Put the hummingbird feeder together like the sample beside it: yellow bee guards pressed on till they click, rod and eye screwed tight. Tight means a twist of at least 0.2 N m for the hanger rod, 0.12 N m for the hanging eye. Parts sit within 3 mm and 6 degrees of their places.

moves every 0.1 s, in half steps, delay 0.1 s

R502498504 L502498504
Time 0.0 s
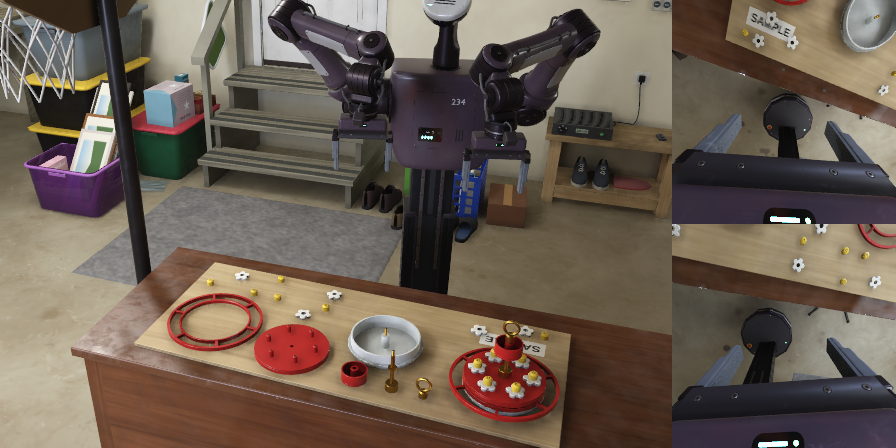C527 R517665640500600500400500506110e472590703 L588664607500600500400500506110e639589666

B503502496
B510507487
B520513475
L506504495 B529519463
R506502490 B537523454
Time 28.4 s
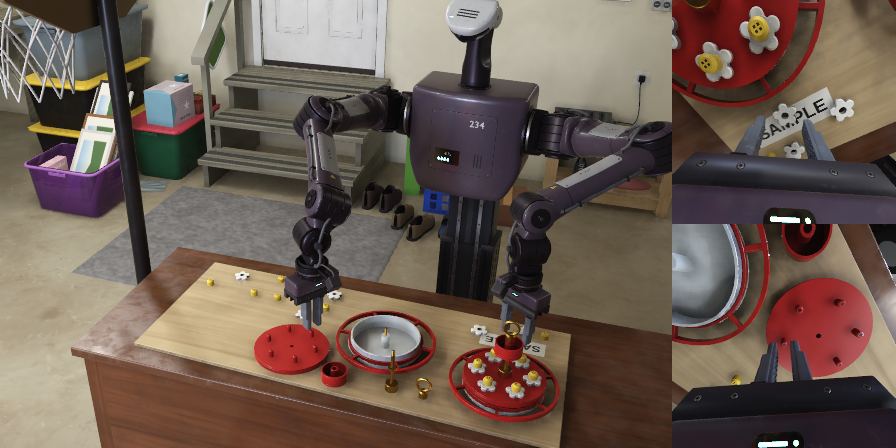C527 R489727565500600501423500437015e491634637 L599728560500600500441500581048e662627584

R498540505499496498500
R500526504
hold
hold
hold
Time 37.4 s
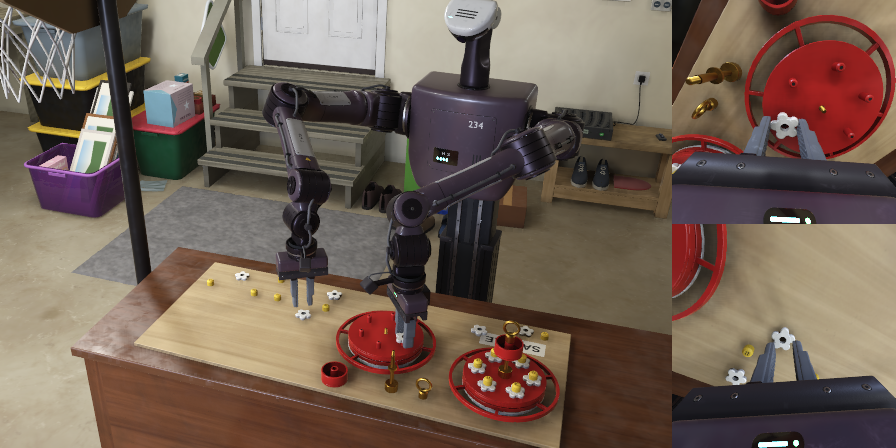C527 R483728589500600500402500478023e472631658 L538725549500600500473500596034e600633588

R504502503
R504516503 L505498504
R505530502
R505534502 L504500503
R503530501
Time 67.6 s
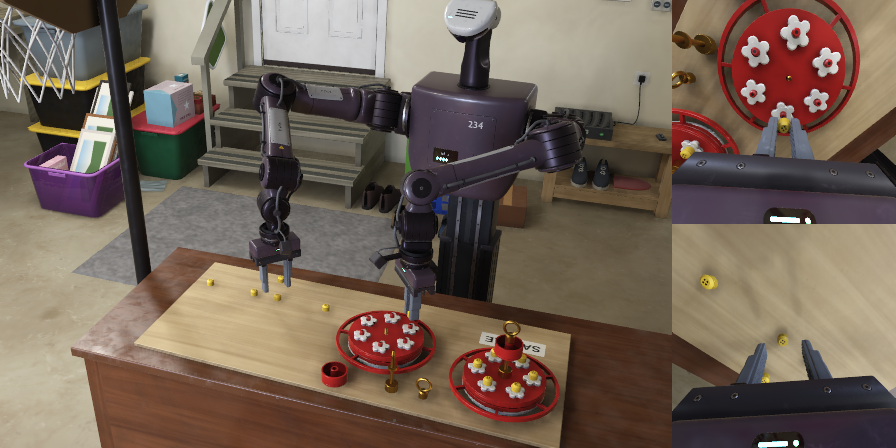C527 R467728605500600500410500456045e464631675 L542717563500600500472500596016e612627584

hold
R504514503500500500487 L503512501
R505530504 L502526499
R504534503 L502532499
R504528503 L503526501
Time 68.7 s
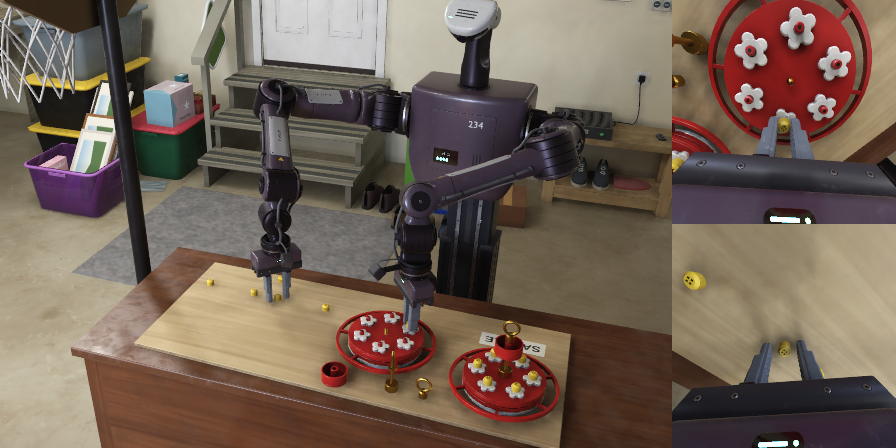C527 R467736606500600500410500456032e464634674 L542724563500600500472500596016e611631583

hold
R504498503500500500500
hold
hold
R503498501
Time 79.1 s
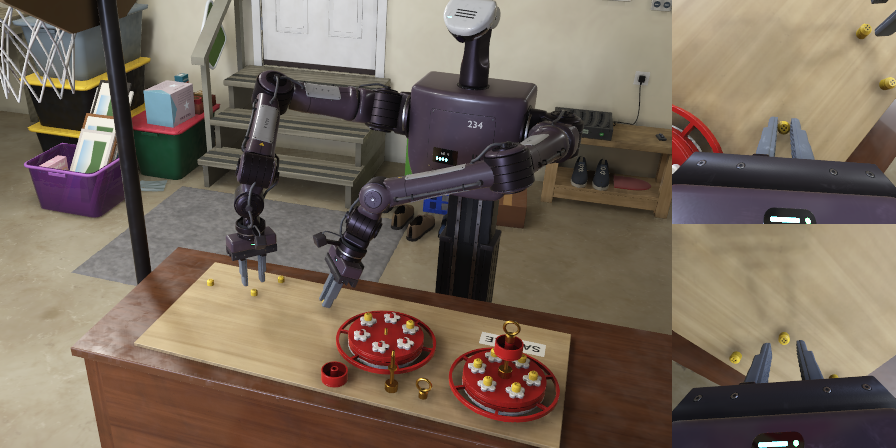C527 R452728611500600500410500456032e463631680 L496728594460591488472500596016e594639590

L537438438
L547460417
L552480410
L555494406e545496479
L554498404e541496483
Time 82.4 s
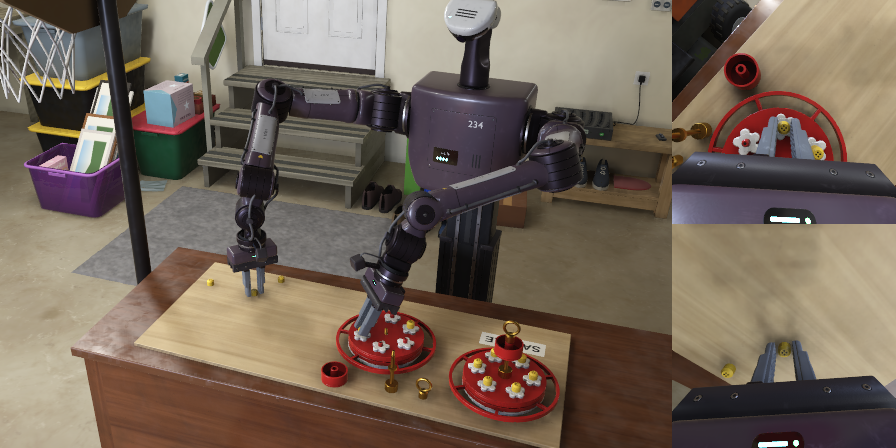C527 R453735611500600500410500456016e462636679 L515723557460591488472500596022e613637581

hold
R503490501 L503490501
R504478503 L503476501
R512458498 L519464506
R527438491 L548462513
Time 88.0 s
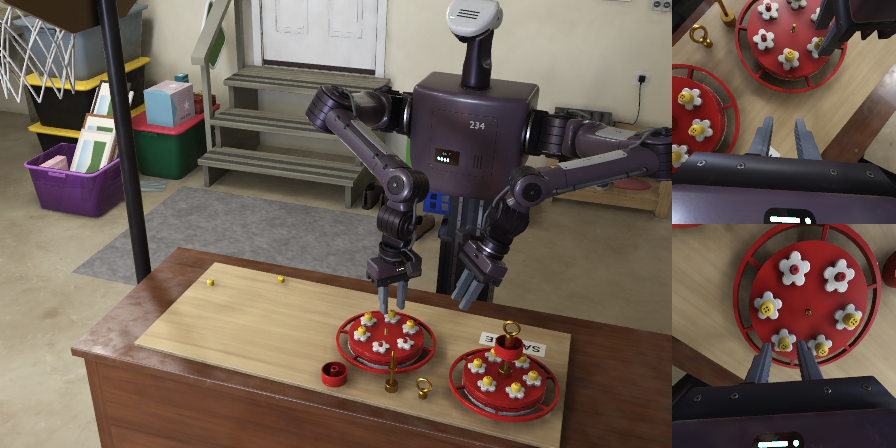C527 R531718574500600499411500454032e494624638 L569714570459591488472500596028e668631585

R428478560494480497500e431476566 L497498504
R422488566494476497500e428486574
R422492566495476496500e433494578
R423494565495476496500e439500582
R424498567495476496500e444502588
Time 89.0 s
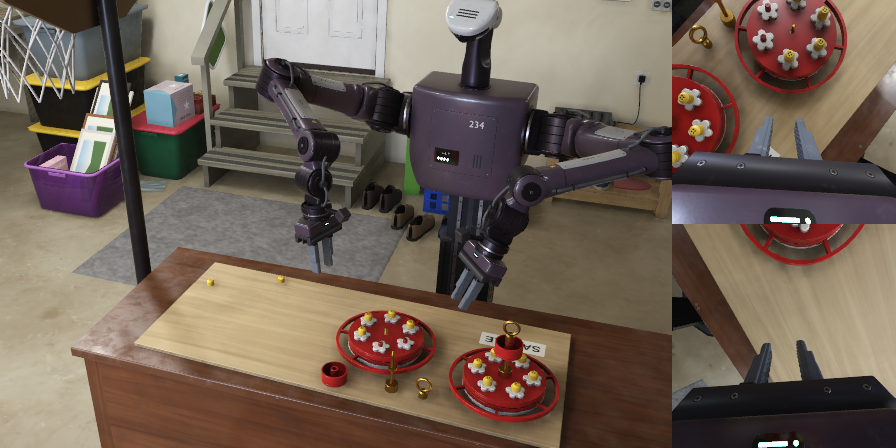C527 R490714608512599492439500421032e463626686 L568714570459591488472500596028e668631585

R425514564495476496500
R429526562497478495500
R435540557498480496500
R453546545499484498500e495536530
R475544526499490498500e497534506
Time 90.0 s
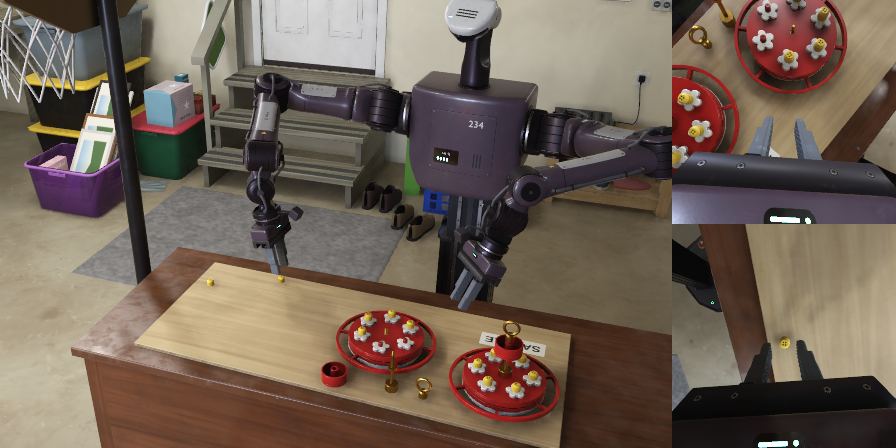C527 R468727626519598491459500409032e460638704 L568714570459591488472500596028e668631585

hold
hold
hold
R506498499
hold
hold
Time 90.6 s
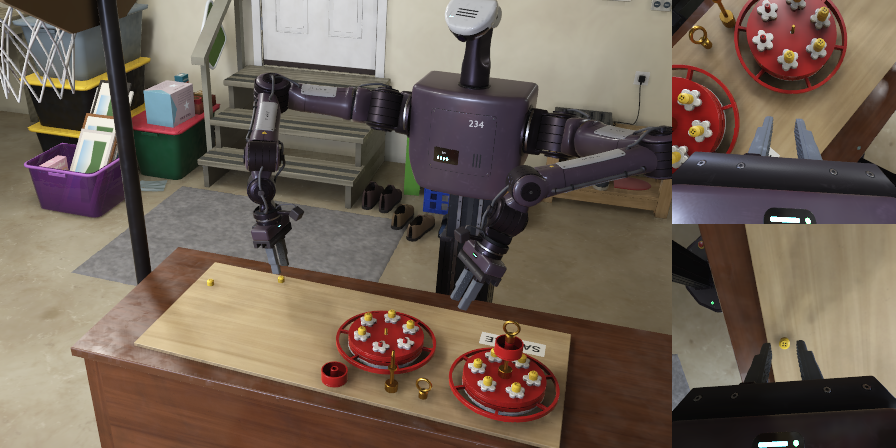C527 R468727626519598491459500409032e460638703 L568714570460591488472500596028e668631585

hold
R503514501
R503530501
R503536501e498516488
R503530501
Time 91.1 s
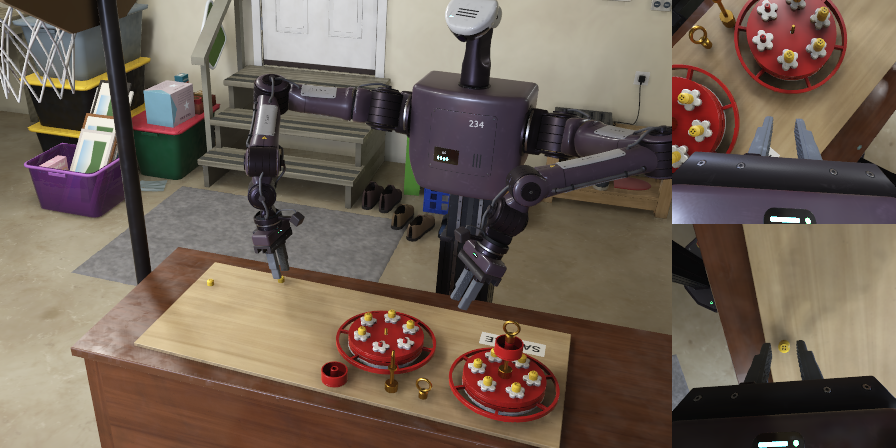C527 R468733626519598491459500409032e459640702 L568714570460591488472500596028e668631585

R504516503
R503502501
hold
hold
R503498501500500500468
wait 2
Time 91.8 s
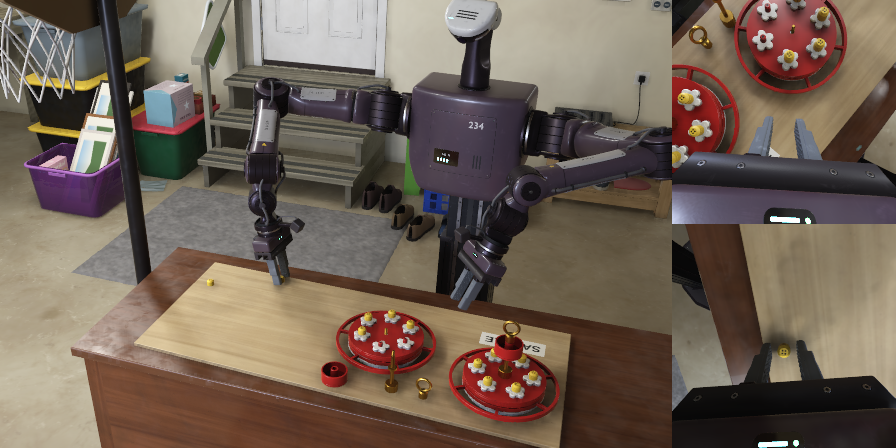C527 R468735626519598492459500409032e459641701 L568714570460591488472500596028e668631585

hold
hold
hold
R503496501
R503486501
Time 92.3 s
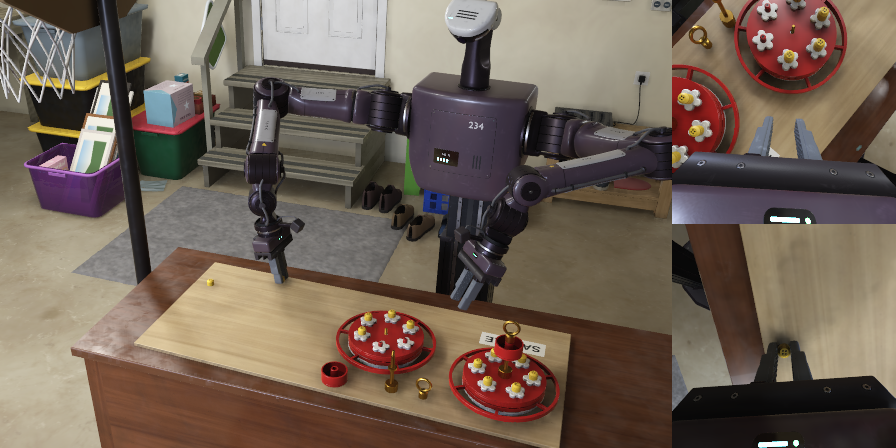C527 R468735626519598492459500409016e459641702 L568714570460591488472500596028e668631585

R504470500
R512448489500504500500
R522436473500508500500
R538440451501512502500
R552454432501516502500
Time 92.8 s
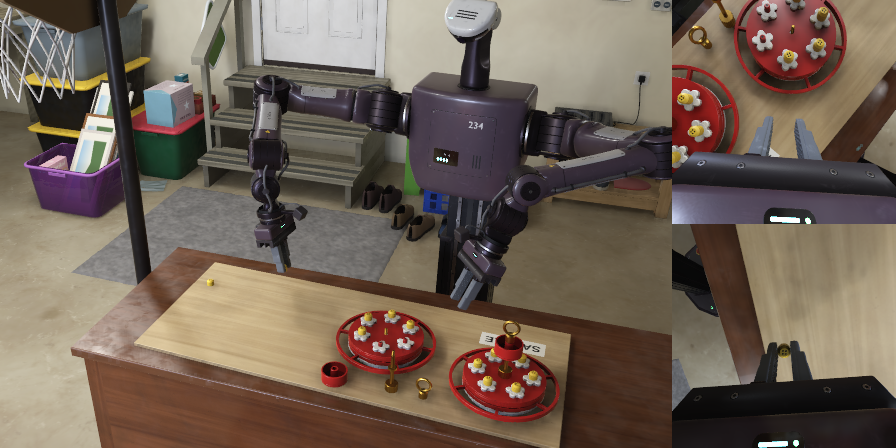C527 R473722619518598490454500411016e459638699 L568714570460591488472500596028e668631585

R561470423500518500500
R562480420499520498500
R559484419499522498500e516480415
R560488421500522500500
R562494420498520501500
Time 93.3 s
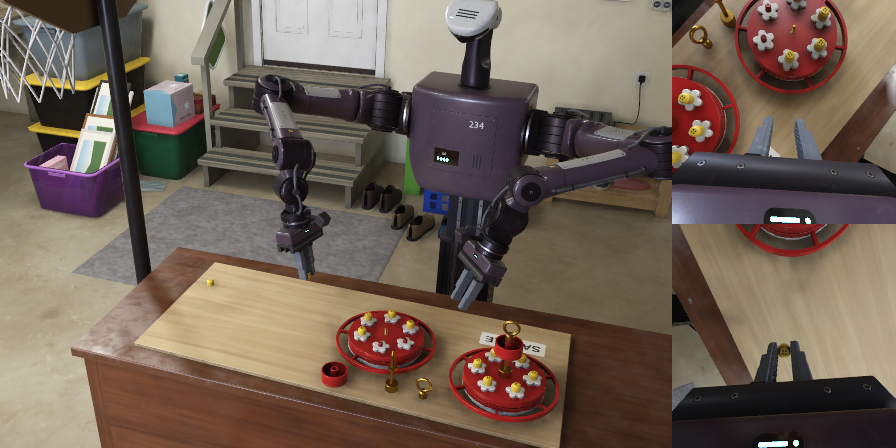C527 R489717597516598488438501422016e463632677 L568714570460591488472500596028e668631585

R561498418498520501500
R560498417500520500500
R561498418500520500500
R560498421498522501500e550502419
R560498421498522501500e558498422
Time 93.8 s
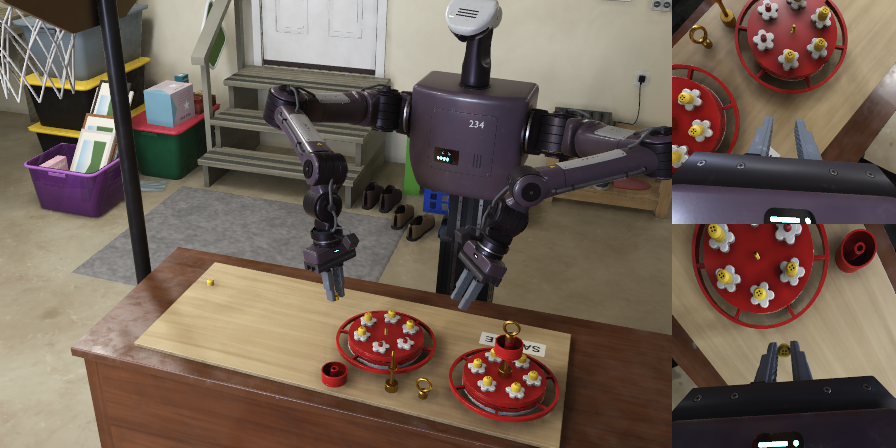C527 R505717574513598485424500436016e474633654 L568714570460591488472500596028e668631585

R560496421498520501500
R558496422498520501500
R558498422498520501500
R554500427498520501500
R544498441497516499500
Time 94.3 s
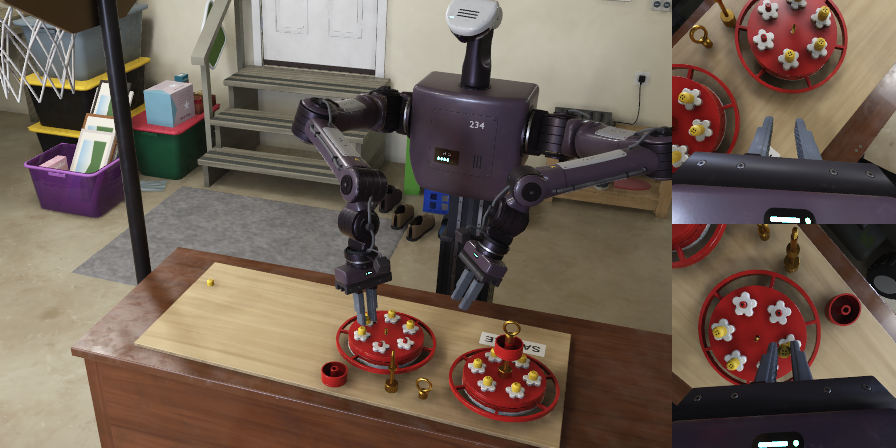C527 R521717552510598482413500452016e494635635 L569714570459591488472500596028e668631585

R531498459499510498500
R513496482500506500500
R502498499498502501500
hold
hold
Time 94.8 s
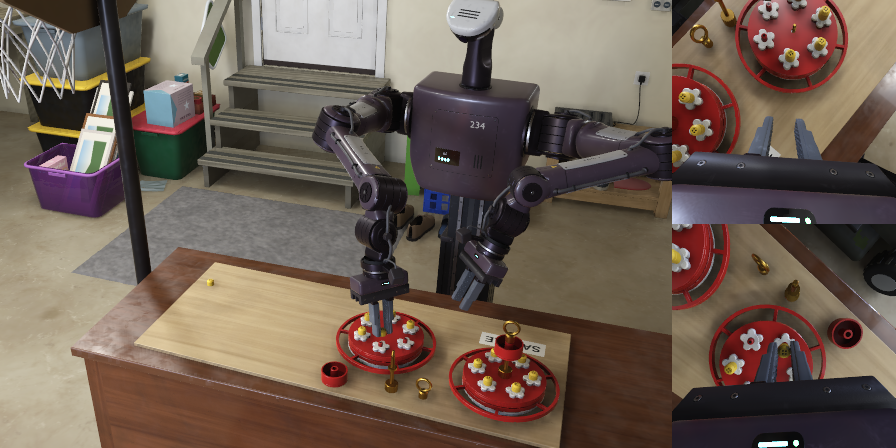C527 R526717546509598481410500456016e501636631 L569714570459591488472500596028e668631585

hold
hold
R498500505
R497500506
hold
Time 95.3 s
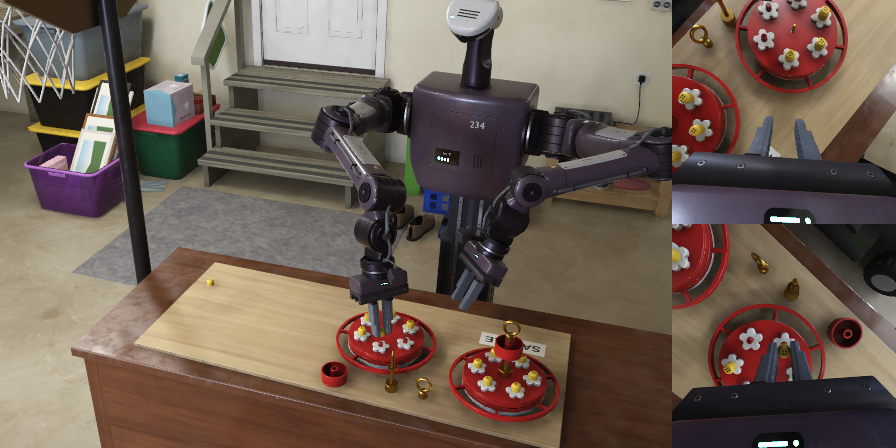C527 R525717546509598481410500456016e501636631 L569714570459591488472500596028e668631585

hold
hold
hold
R501512506
R501526506
R498530505
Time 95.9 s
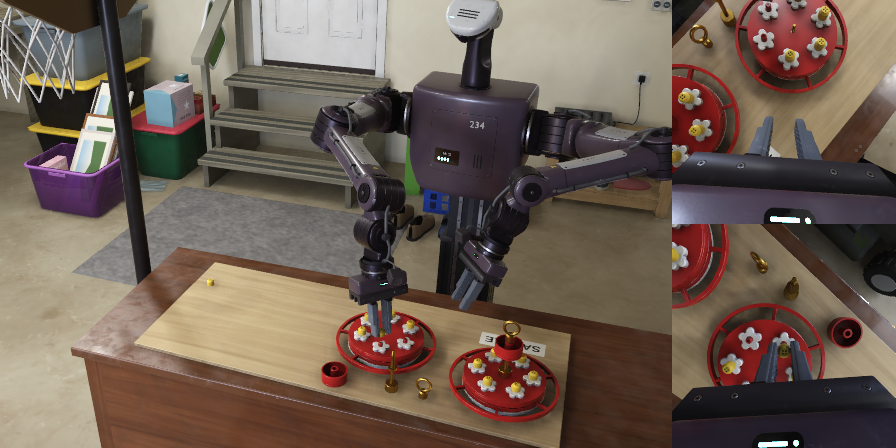C527 R526719546509598481410500456016e500638631 L569714570459591488472500596028e668631585

R498524505
R498514505
hold
hold
R500498504
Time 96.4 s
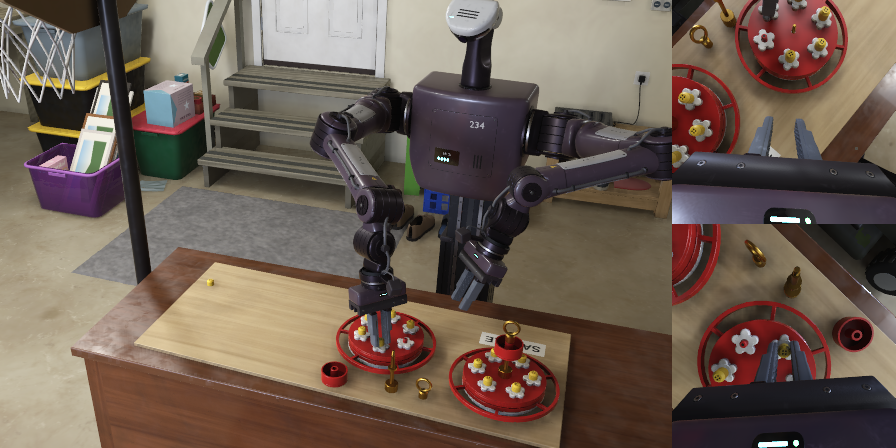C527 R525723546509598481410500456016e500640630 L569714570459591488472500596028e668631585

R500498504500500500516
hold
hold
hold
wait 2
R499496503 L500498504
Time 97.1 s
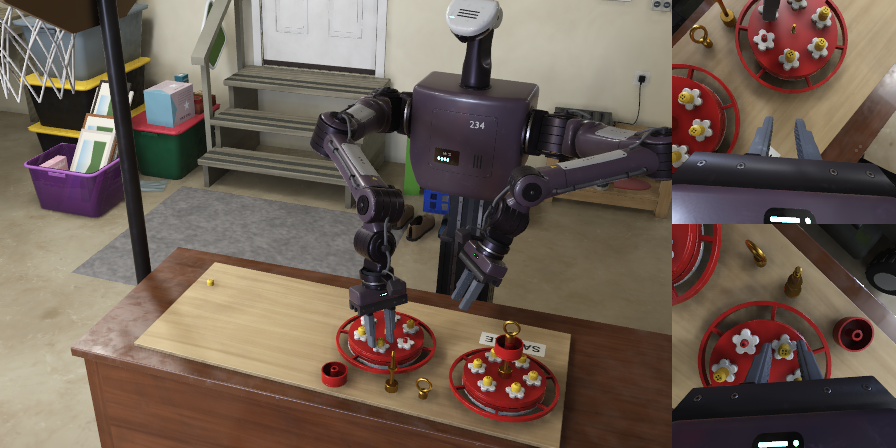C527 R526723546509598481410500456032e500640630 L569714570459591488472500596028e668631585

R499484503 L510498515
R495470507 L520498530
R473462526e474474518 L532498544
R447464546 L536498551
R427472559 L529498543
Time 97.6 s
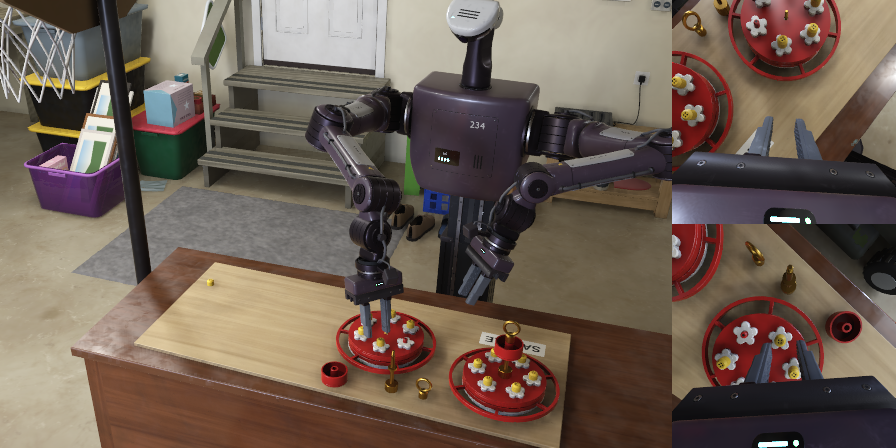C527 R520716551509598481410499456032e494634635 L575714578459591488472500596028e675632589

R416484564 L518500531
R413492566 L508500516
R414494565e440494563
R416496564e449490563
R417496566
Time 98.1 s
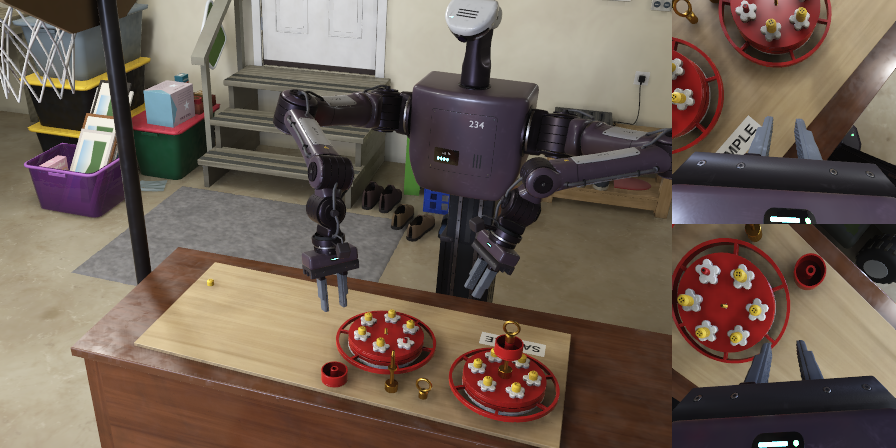C527 R496714568509598481410500456032e475632653 L578714582459591488472500596028e678633590

R415496567
R415498567
R415498567
R417498566
R417500566
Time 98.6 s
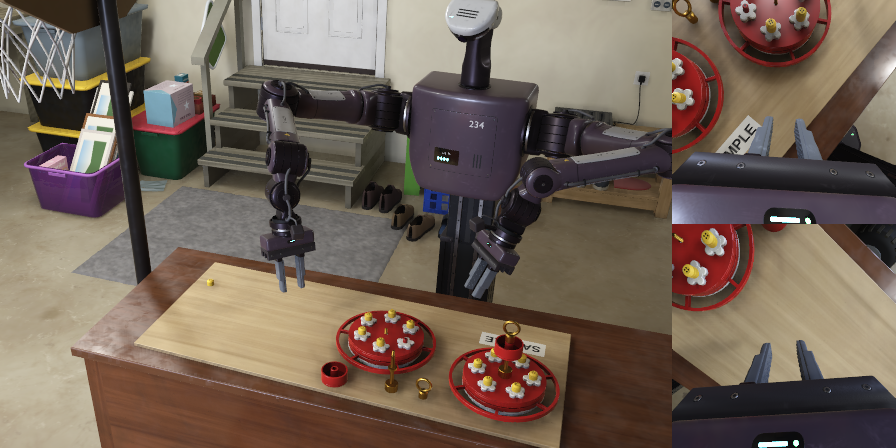C527 R473713585509598481410500456032e464633672 L578714582459591488472500596028e678633590

R417500566e484500551
R416500564e487500549
R416502564e490502546
R419506565
R418508563
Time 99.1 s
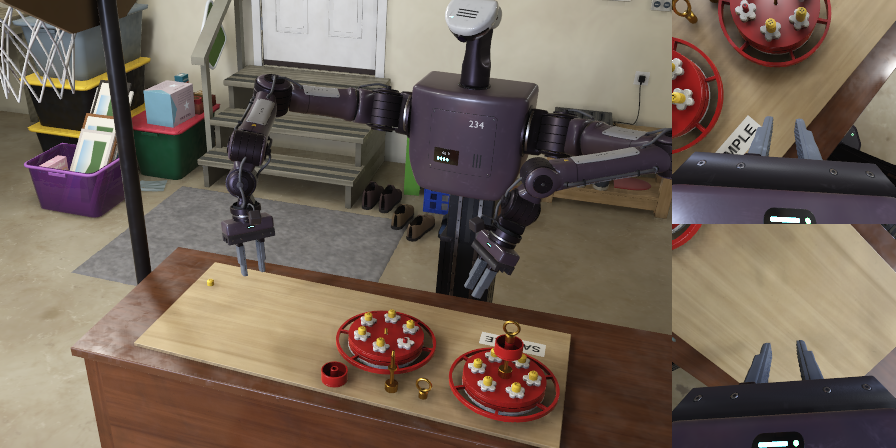C527 R450714603509598481410500456032e460634688 L578714582459591488472500596028e678633590

R418512563
R419518565
R424530562
R431538554
R454542538
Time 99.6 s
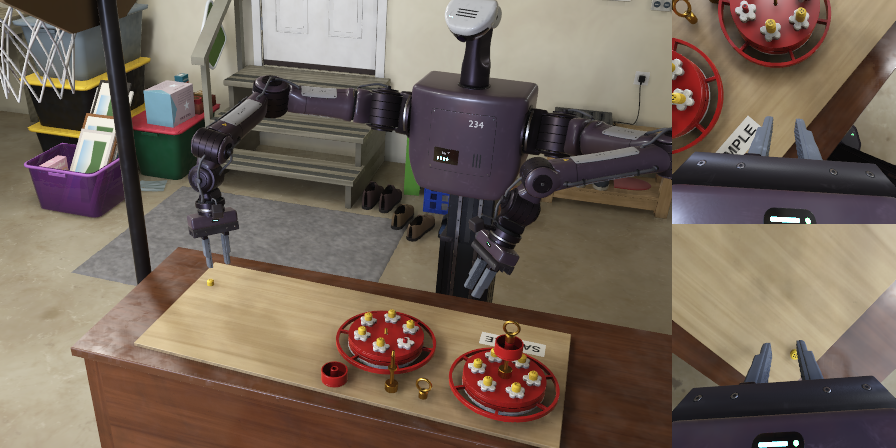C527 R427721619509598481410500456032e459639695 L577714582460591488472500596028e678633590

R478540518
R493524508
hold
hold
hold
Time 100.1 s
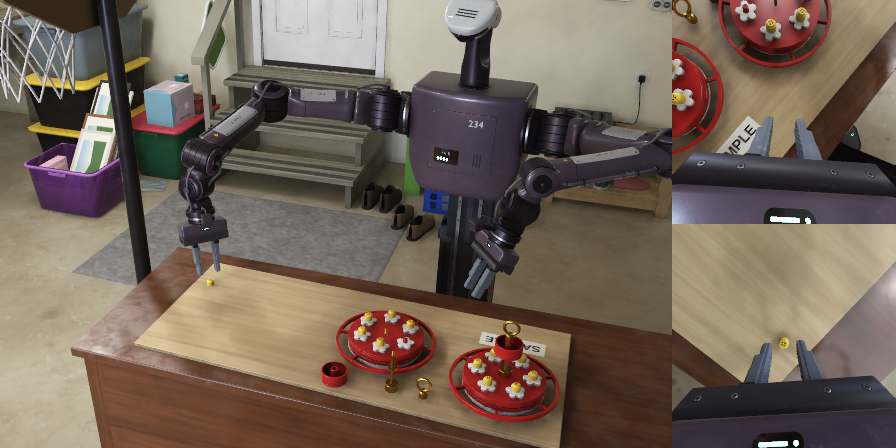C527 R424727622509598481410500456032e459640695 L578714582460591488472500596028e678633590

hold
hold
R504496500
R506496499
R506496499
hold
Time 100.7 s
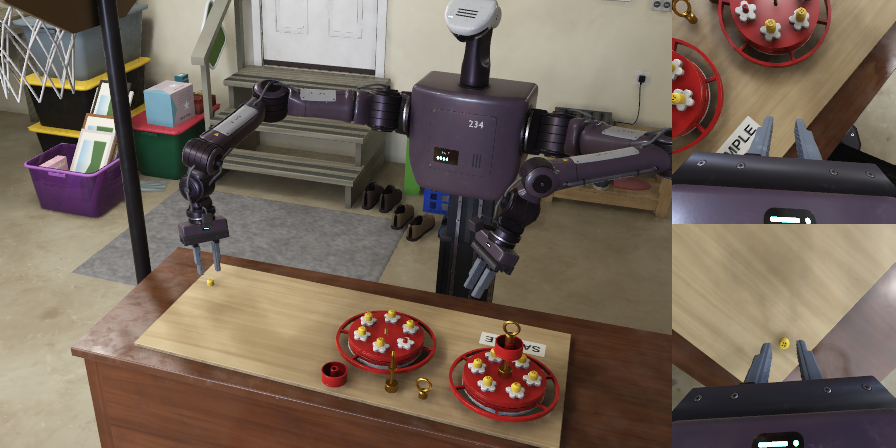C527 R424727621509598481410500456032e459640695 L577714582460591488472500596028e678633590

hold
hold
R503516501
R503532501
R503536501e501506484
R504530500
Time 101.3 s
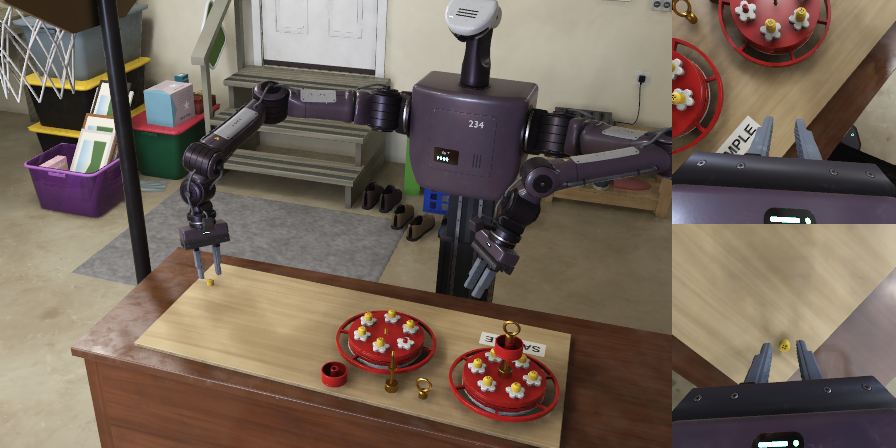C527 R424732621509598481410500456032e459642693 L577714582460591488472500596028e678633590

R504516500
hold
hold
hold
R504498503500500500468
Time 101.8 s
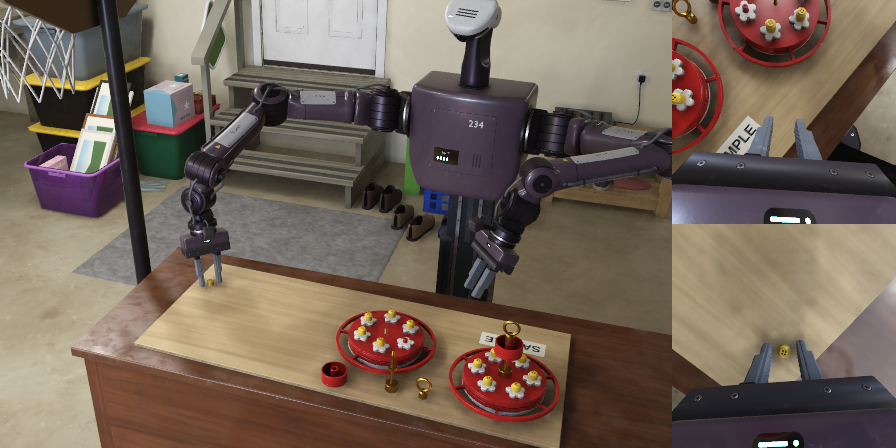C527 R425735621509598481410500456032e459642693 L577714582460591488472500596028e678633590

hold
hold
hold
R503496501
hold
R503494501
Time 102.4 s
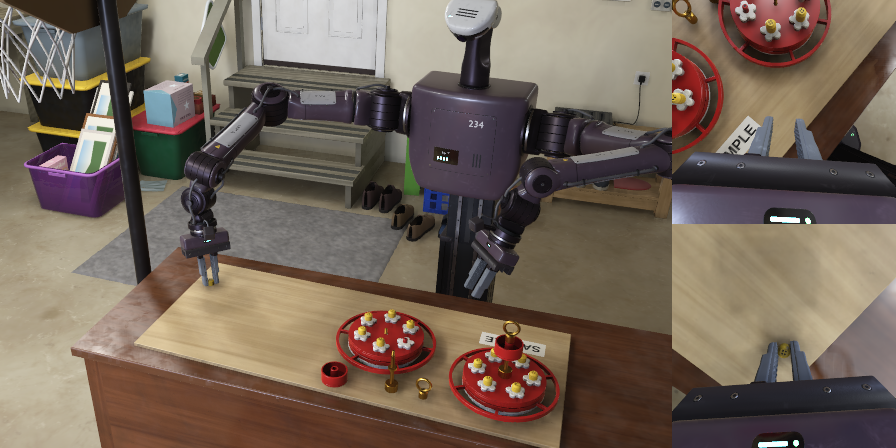C527 R424735621509598481410500456015e459642693 L577714582460591488472500596028e678633590

R503484501
R504470500
R520450492
R539438480
R561444466
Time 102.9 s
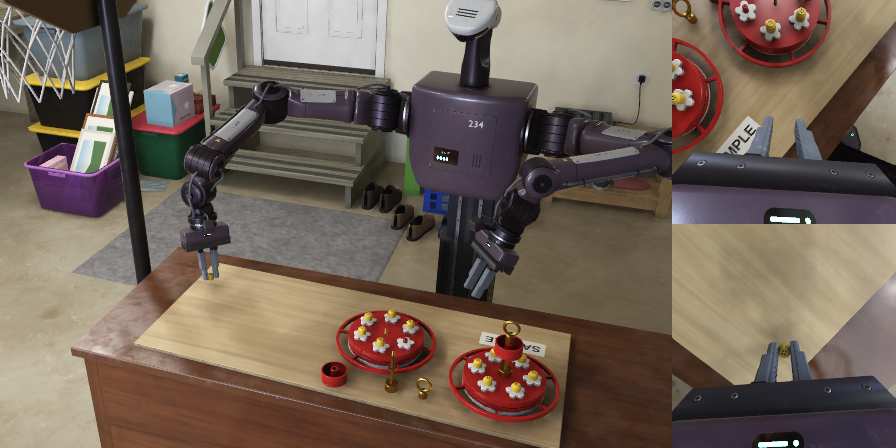C527 R427727620509598481410500456015e459640695 L577714582460591488472500596028e678633590

R580458454
R588470447e504482473
R588478447
R589484446
R590488448
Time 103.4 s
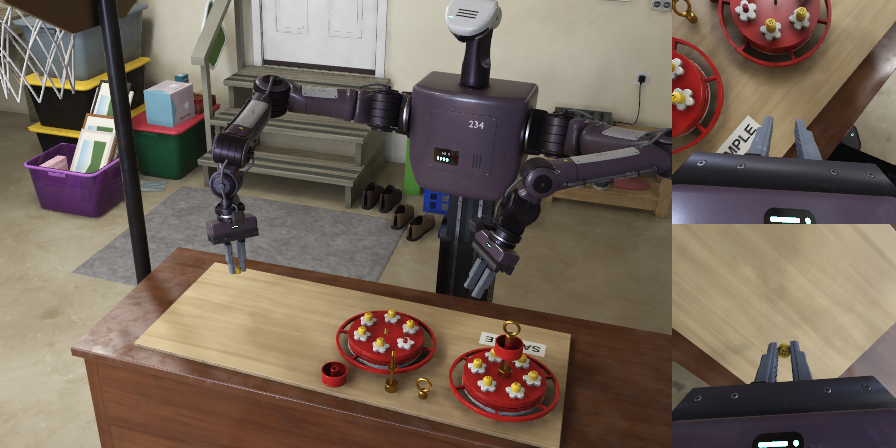C527 R448718606509598482410500456015e460636689 L578714582460591488472500596028e678633590

R590492448
R589492446
R589494446e514492441
R591496446e519490436
R589498446e522494434
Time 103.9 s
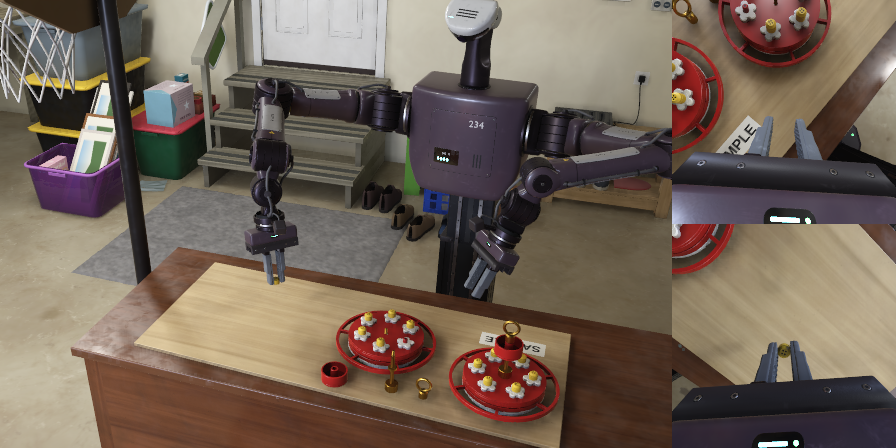C527 R473717591509598482410500456015e463634675 L578714582460591488472500596028e678633590

R589500446e527494432
R589498446
R589496446
R588498447
R588500447
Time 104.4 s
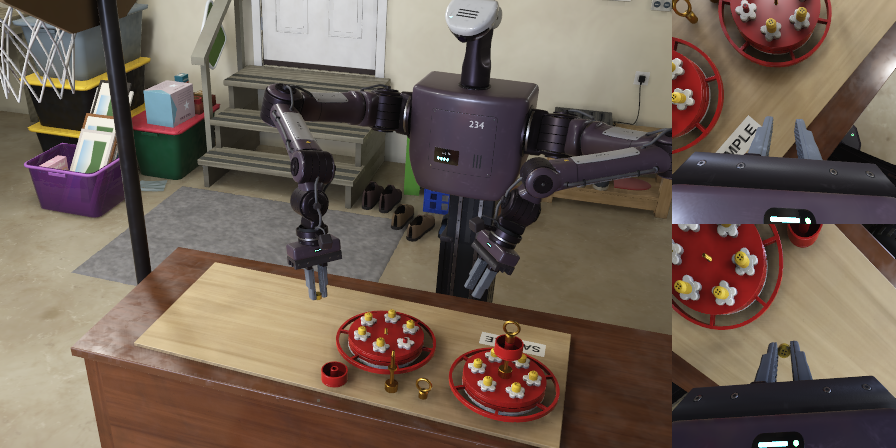C527 R497717576509598482410500456015e472634657 L578714582460591488472500596028e678633590

R588498447
R588498447e560496433
R586498448
R586496448
R587498450
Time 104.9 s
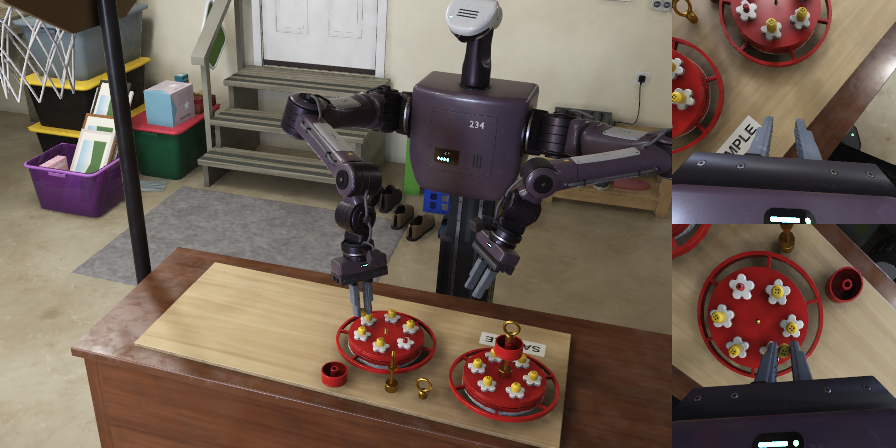C527 R521717560509598482410500456015e489634639 L578714582459591488472500596028e678633590

R583498452
R565500461
R545498474
R521498489
hold
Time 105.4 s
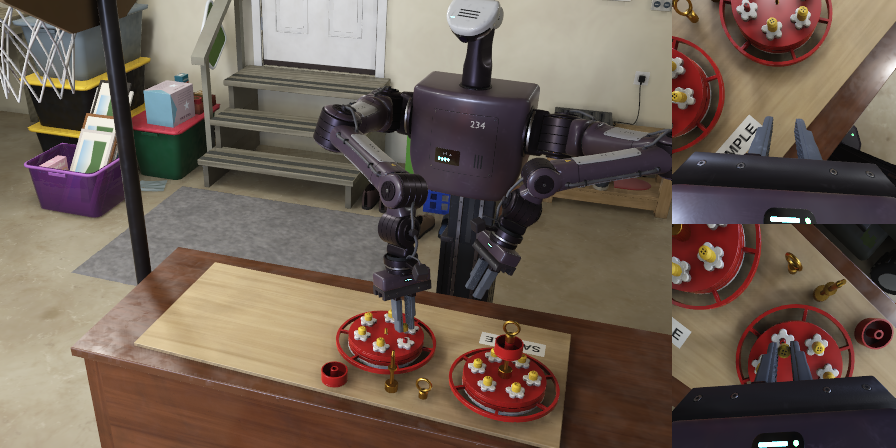C527 R539717549509598482410500456015e504636629 L578714581459591488472500596028e678633590

hold
R498498505
R500500504
R498512505
R494524505
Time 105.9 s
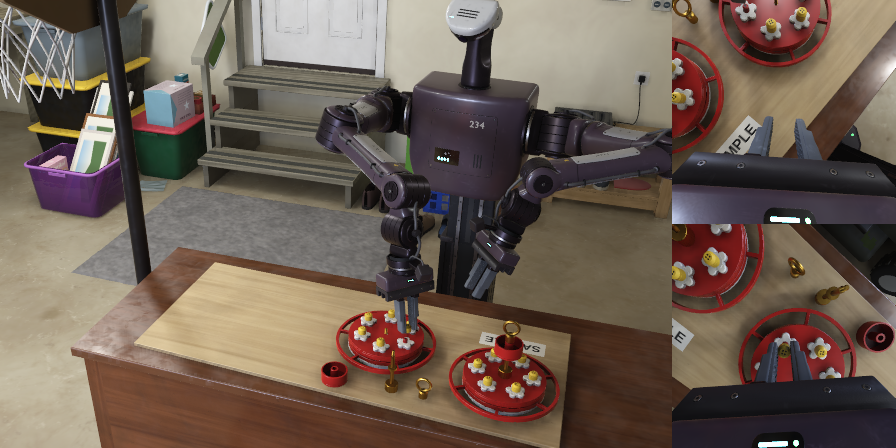C527 R539717549509598481410500456015e503636629 L578714582459591488472500596028e678633590

R494530505
R496526505
R498516505
hold
hold
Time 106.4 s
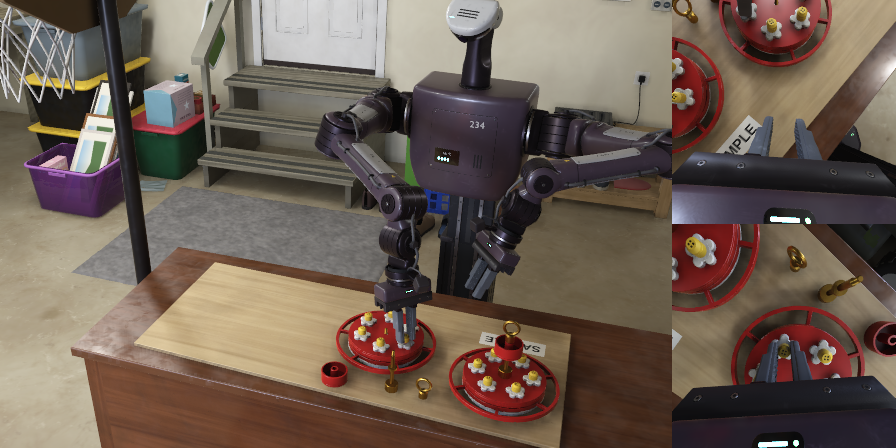C527 R539724550509598482410500456015e503639629 L578714582459591488472500596028e678633590

hold
R497498504
hold
R496498505
R494498505
hold
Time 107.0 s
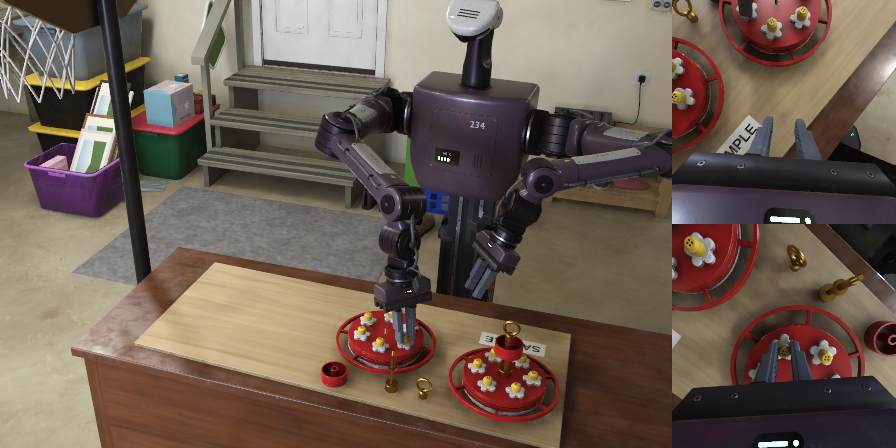C527 R538724550509598481410500456015e502639630 L578714582459591488472500596028e678633590

hold
R498498505500500500512
hold
hold
hold
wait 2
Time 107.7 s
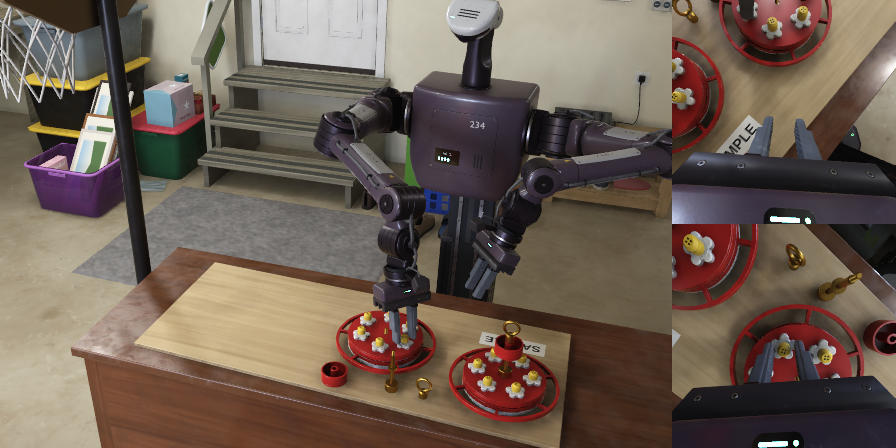C527 R538724550509598482410500456027e502639630 L578714582459591488472500596028e678633590

hold
R499486503
R499472503e508482498
R498460505
R499456507
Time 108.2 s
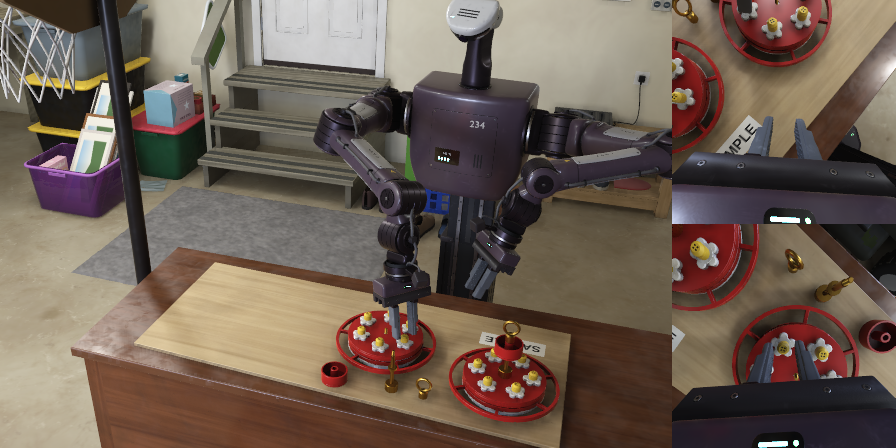C527 R538718550509598481410500456027e502636630 L578714581459591488472500596028e678633590

R498468505
hold
hold
hold
hold
